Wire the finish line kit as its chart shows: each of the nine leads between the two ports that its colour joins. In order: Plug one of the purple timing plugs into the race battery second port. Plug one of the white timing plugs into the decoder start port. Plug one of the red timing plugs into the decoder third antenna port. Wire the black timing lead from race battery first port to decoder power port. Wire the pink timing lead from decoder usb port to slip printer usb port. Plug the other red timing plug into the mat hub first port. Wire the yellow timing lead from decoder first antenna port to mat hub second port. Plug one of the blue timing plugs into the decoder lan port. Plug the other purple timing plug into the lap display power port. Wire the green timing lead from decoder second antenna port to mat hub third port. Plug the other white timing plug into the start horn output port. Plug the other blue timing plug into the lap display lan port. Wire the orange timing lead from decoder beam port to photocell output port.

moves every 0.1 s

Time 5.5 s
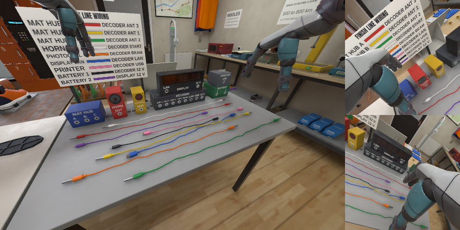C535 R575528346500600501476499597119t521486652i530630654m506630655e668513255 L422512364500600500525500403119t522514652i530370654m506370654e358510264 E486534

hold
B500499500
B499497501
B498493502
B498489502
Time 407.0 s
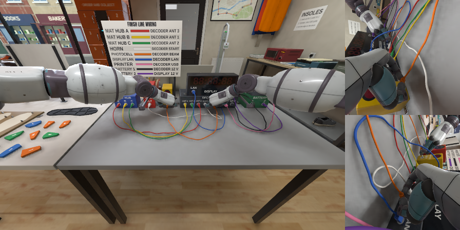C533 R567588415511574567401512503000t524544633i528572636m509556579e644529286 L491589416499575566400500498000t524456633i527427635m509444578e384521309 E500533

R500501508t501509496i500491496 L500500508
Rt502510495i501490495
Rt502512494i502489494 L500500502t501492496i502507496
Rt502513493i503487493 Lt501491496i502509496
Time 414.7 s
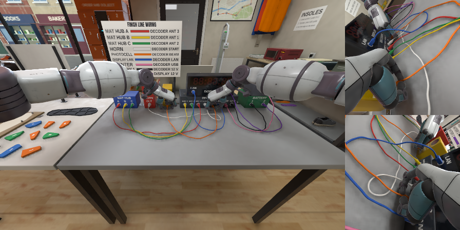C533 R567591413513594530402509515000t525546632i537567633m509556579e634526296 L492592413499595530401504487000t525454632i528432634m509446583e391526315 E500533

R498500505 L498499505t501487494i502512493m500500496
R497500507t502517491i493490495 L499500507t501485493i502513492m500499497
R497501509 L499501510t502484492i503515492
R498501511 L499501512m500499499
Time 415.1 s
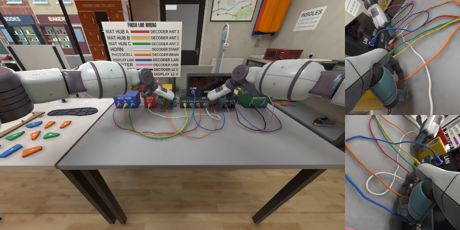C533 R567591415513594530402509515000t524546633i531568634m509556579e633526298 L491592415499595530401504487000t526454632i530433634m509445579e392526316 E500533

R499502511t502518491i499486492 L500501511t501484492
R499502513 L500500512
R499503514 L499500514
R498503514 L498500516
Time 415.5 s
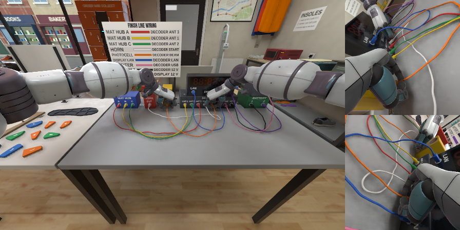C533 R567590417513594530401509514000t523546633i529567634m509556579e631527300 L492592418500595531401504487000t525454632i528433634m509444579e393528317 E500533

R499503512 L499500515
R499503510 L499500511
hold
hold
R499503508 L499500507
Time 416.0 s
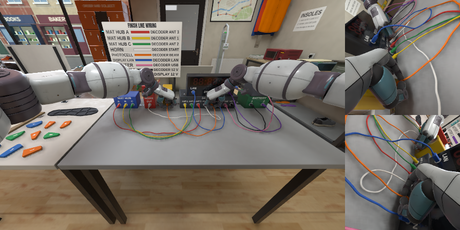C533 R567591418512594530401509514000t523546633i529567634m509556579e630528301 L492592419499595531401504487000t525454632i528433634m509444579e395529318 E500533

R499503505 L499500503
R499503503t504519490i502486492e499494500 L499500501
Re498496501
L499500502
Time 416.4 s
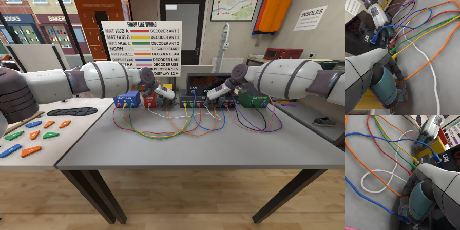C533 R567590417513594531401509514000t522546633i528566634m509556579e631526299 L491591418499595531401504487000t524454632i528433635m509444579e394528317 E500533

hold
hold
R499502503t504518491i502488493m500500501 Lt502485493i502514492m500500501
R499502502t503509495i501496497m500499506 L499500501t501493497i501505496m500501506
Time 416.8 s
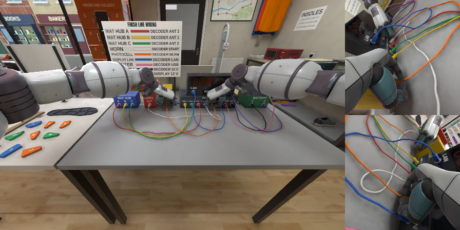C533 R567590417513594531401508515000t524547634i532566634m509555579e631526299 L491592418499595530401504487000t525453632i530433635m509445579e394528316 E500533

R498502500t501499498i498505500m500499511 Lt500502500i499496500m500501511
R498501499t500495499i494509501m499501509 L500498500t499505501i497493500m500499509
R498497499t501495500i497509502m499500507 L500494499t500506501i498493501m500500507
R498491499t501498501i498507502m500500504 L500490498t499503501i498496501m500500504
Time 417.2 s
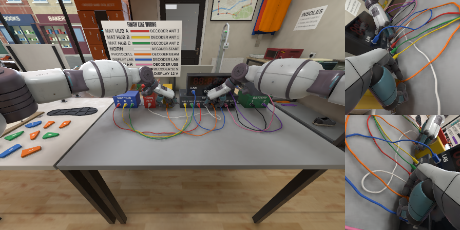C533 R567589416513594530401509514001t524542633i527572634m508555591e631526298 L491590417499595530401504487003t524458633i527425635m509445591e393527316 E500533

R498484500502501500500t500497501i497509502m500500502 L500484499502500500500t500503500i499497500m500501503e497486496
R498480500505500502500t500497500i497509501m500500501 L500479499505500500500i500498500e495483495
R500477498509500504500i499503500 L500476497509500500500t500502500
R502476496512500506500i500499500e520497481 L500477495512499500500
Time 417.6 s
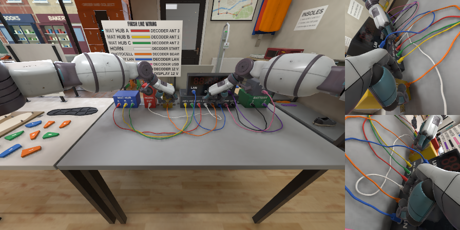C533 R567581416509592539401504515008t524539633i526580636m508555592e635524295 L491581417499592539401505487006t524461633i526423636m509446593e391521314 E500533

R500477494514500507500i501497499 L500478493513499500500
R500480493513500507500 L500480492513500500500
R500489495508500504500 L500489495508500500500
Ri500499500 L500496499
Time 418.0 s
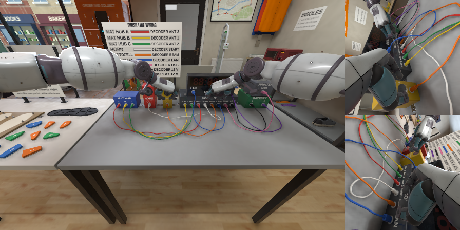C533 R566574415503585552401494515007t524539633i527578635m508555593e643525287 L491574415499585552401507487006t524461633i527423636m509446593e385515310 E500533

hold
L499501501
hold
hold
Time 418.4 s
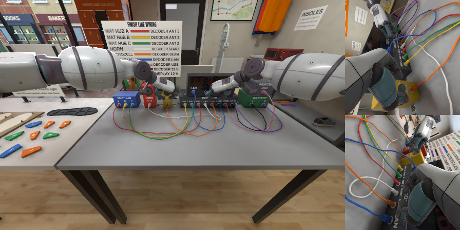C533 R566574414503585552401494515007t524539633i527577635m508555593e643525286 L491574415499585552401507487006t524461633i527423636m509446593e385515309 E500533

R500499499 L500499499
L500499500
R500500500
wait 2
R501492494t500496500i499504500 L500493494t500503500i499497500
